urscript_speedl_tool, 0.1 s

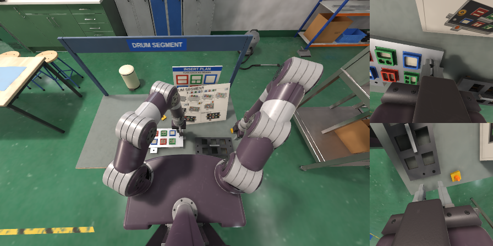R 329 737 313, 0 100 0, 7 0 100, 34. L -42 831 395, -1 100 0, 100 1 2, 10. Base. Camera 887, 0 88 48, 100 0 0

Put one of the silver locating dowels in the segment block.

speedl(in_tool([0.000, 0.000, 0.000, 0.00, 0.00, 0.00]), a=5) # right
rq_move(164) # right
speedl(in_tool([0.006, -0.003, 0.000, 0.00, 0.00, 0.00]), a=5) # left
rq_move(255) # left
set_base([0.000, 0.000, 0.00])
